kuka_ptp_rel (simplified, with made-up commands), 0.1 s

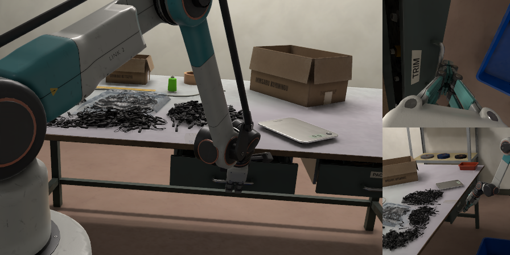R joints 34 67 152 21 62 -129, 724 -373 24, 57 0 -82, -82 1 -57, 0. Torso joints 22. Camera -476 -296 584, 95 5 -30, 6 -100 5

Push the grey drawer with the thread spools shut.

PTP_REL {A1 -0.04, A2 0.26, A3 -0.33, A4 0.22, A5 -0.07, A6 -0.04}
